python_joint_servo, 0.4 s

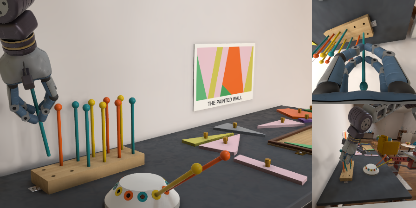R joints 69 54 65 -30 52 -33, 455 -750 178, -30 -34 -89, 92 -36 -17, 0, tips 18 -5 146, 18 8 146, -18 9 147, -18 -12 147. Torso joints 429. Base. Camera 758 -49 326, -67 -72 -18, -74 68 0
arm.servo_j([1.202, 0.935, 1.139, -0.532, 0.916, -0.569])
arm.gripper.move(0.000)
arm.move_thumb(0.018, -0.005, 0.146)
arm.move_index(0.018, 0.008, 0.146)
arm.move_middle(-0.018, 0.009, 0.147)
arm.move_ring(-0.018, -0.012, 0.147)
torso.move(0.429)
base.move(0.000, 0.000, 0.000)

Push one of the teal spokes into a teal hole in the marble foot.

arm.servo_j([1.163, 0.967, 1.027, -0.398, 1.181, -1.140])
arm.move_thumb(0.018, -0.003, 0.145)
arm.move_index(0.018, 0.005, 0.145)
arm.move_middle(-0.018, 0.002, 0.144)
arm.move_ring(-0.018, -0.005, 0.144)
